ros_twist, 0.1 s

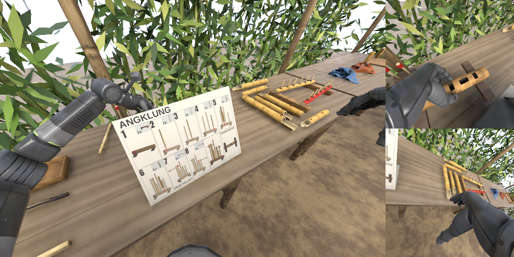R 452 -425 255, 0 0 -100, 100 0 0, 96, tips 15 -12 123, 21 106 124, 4 106 125, -13 107 122, -28 104 102. L 647 218 122, 1 -57 -82, -94 -29 19, 34, tips 16 -22 124, 21 -72 126, 4 -71 126, -13 -67 122, -28 -67 110. Base. Camera 167 5 486, 73 5 -68, 6 -100 -1

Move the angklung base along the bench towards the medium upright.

right_twist: {linear: {x: 0.000, y: 0.000, z: 0.000}, angular: {x: 0.00, y: 0.00, z: 0.00}}
right_gripper: {position: 0.096}
right_thumb: {thumb_x: 0.000, thumb_y: 0.000, thumb_z: 0.000}
right_index: {index_x: 0.000, index_y: 0.000, index_z: 0.000}
right_middle: {middle_x: 0.000, middle_y: 0.000, middle_z: 0.000}
right_ring: {ring_x: 0.000, ring_y: 0.000, ring_z: 0.000}
right_little: {little_x: 0.000, little_y: 0.000, little_z: 0.000}
left_twist: {linear: {x: 0.004, y: 0.002, z: 0.011}, angular: {x: 0.00, y: 0.00, z: 0.00}}
left_gripper: {position: 0.019}
left_thumb: {thumb_x: 0.000, thumb_y: 0.000, thumb_z: 0.000}
left_index: {index_x: 0.000, index_y: 0.000, index_z: 0.000}
left_middle: {middle_x: 0.000, middle_y: 0.000, middle_z: 0.000}
left_ring: {ring_x: 0.000, ring_y: 0.000, ring_z: 0.000}
left_little: {little_x: 0.000, little_y: 0.000, little_z: 0.000}
cmd_vel: {linear: {x: 0.000, y: 0.000}, angular: {z: 0.00}}
